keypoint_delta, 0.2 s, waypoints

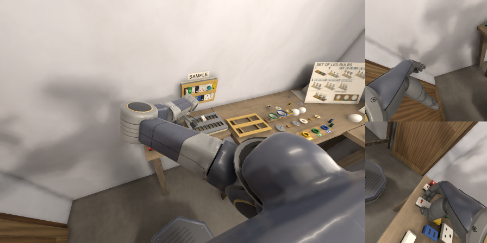R -64 545 404, 0 100 0, -91 0 -42, 17, tips 15 31 124, 24 64 125, 6 63 125, -10 41 58, -21 39 53. L -467 272 29, 0 100 0, 57 0 -82, 96, tips 15 12 123, 21 -106 124, 4 -106 125, -13 -107 122, -28 -104 102. Base. Head -35 45. Camera 587, 0 70 71, 100 0 0

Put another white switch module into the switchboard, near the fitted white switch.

R503474502486501494513500507t501517495i498493498m500491497r500500499l500501499 L500500500500500499500500499 B500500500
